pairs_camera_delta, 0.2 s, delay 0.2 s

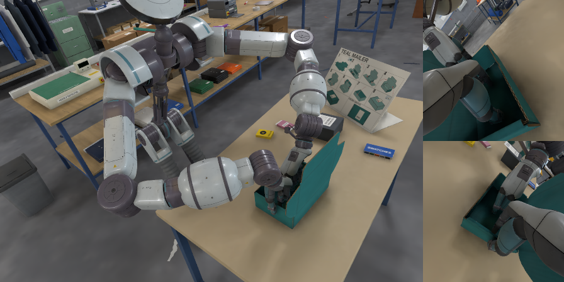R 238 238 985, 6 91 41, 73 -32 61, 8, tips 22 38 152, 24 78 153, 9 55 82. L 330 182 1091, 28 83 48, 71 -51 48, 54, tips 21 -7 153, 21 -107 155, 9 -55 93. Base. Camera 1673, -17 -78 -60

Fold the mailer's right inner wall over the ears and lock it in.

R: position x=+3 y=+6 z=+2 rotation rx=+1.3 ry=+2.3 rz=+0.8 grip=-1 thumb thumb_x=+1 thumb_y=+1 thumb_z=+0 index index_x=+0 index_y=+0 index_z=+0 middle middle_x=+0 middle_y=+0 middle_z=-1 | L: position x=+2 y=+16 z=+10 rotation rx=-0.1 ry=-0.4 rz=+0.5 grip=-23 thumb thumb_x=+4 thumb_y=-22 thumb_z=+0 index index_x=+0 index_y=+3 index_z=+0 middle middle_x=+0 middle_y=+0 middle_z=-1 | base forward=+0 left=+0 turn_left=+0.0
